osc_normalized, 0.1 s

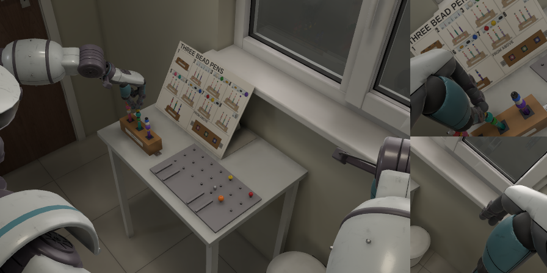R 594 -582 1176, -1 0 -100, 100 0 -1, 119, tips 21 -14 152, 30 130 154, 6 130 155. L 751 323 893, 4 -1 -100, -97 24 -4, 0, tips 18 -51 153, 30 -61 153, 9 -56 87. Base. Camera -16 -640 1823, 57 47 -67, 64 -77 0

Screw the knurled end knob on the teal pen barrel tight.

[0.000, 0.000, 0.000, 0.000, 0.000, 0.000, -1.00, 0.000, 0.000, 0.000, 0.000, 0.000, 0.000, 0.000, 0.000, 0.000, 0.000, 0.000, 0.000, 0.000, 0.000, 0.000, 1.00, -0.022, 0.029, 0.008, 0.012, -0.025, 0.009, 0.000, 0.000, 0.000, 0.000, 0.000, 0.000]
